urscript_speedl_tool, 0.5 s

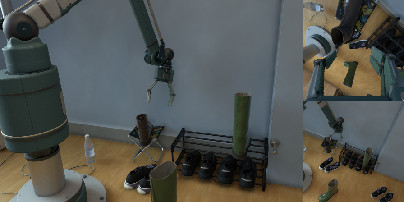R 16 540 1514, -23 92 -31, 95 28 15, 125. Camera 1002, -2 33 94, 100 6 0

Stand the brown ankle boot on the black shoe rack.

speedl(in_tool([0.069, -0.067, 0.036, 0.04, -0.10, -0.10]), a=5)
rq_move(60)
